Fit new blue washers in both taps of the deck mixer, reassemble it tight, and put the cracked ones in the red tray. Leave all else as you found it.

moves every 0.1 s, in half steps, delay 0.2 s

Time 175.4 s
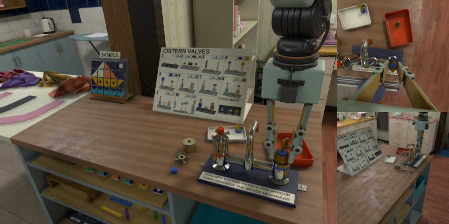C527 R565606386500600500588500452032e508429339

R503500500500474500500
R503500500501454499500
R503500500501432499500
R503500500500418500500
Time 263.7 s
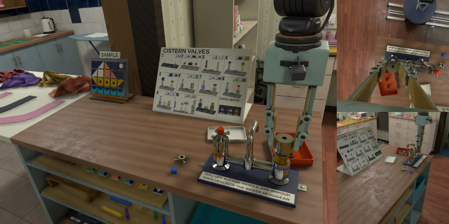C527 R565598386499600500411499546045e505425336

R501534501
R500520500
hold
R500504500
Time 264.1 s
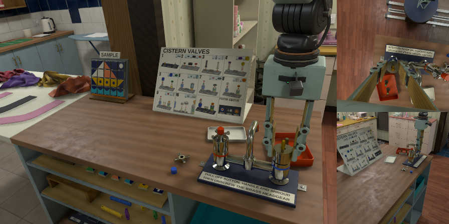C527 R565605386500600500411500546045e507429339

hold
hold
R500504500500500500519
hold
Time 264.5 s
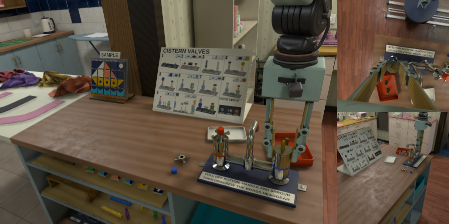C527 R565605386500600500411500546045e507429339

hold
hold
hold
R500498500
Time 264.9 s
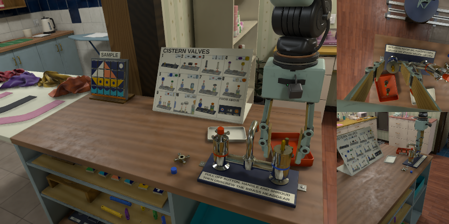C527 R565606386500600500411500546064e508429339

R500492500
R500478500
R500456500
R499432499
R499418499
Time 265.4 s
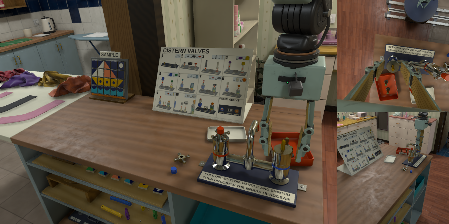C527 R565603386500600500411500546064e506426338

R499420501
R490438507
R472464515
R447486524
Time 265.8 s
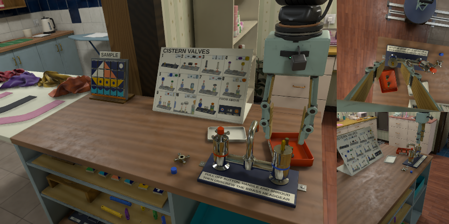C527 R564587386501600501411500546064e499418332

R425498537
R408498546
R401500547
R400500549
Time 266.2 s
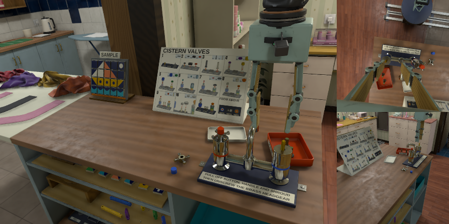C527 R552584392501600500411500546064e490414336

R400500549
R400502549
R403506549
R404518547
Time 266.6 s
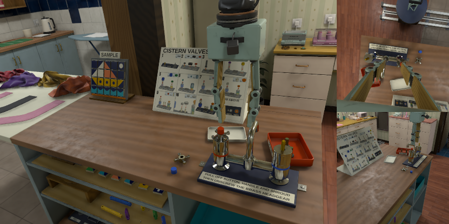C527 R531583402501600500411501546064e478411342

R407536544
R414558543
R421572538
R433582533
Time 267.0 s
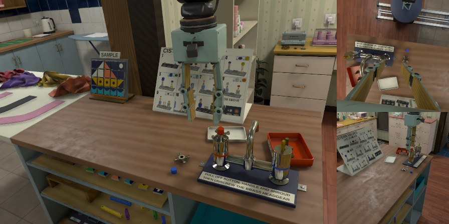C527 R511589412501600499411502546064e469413352

R447592524
R467596515
R485594508
R496580502
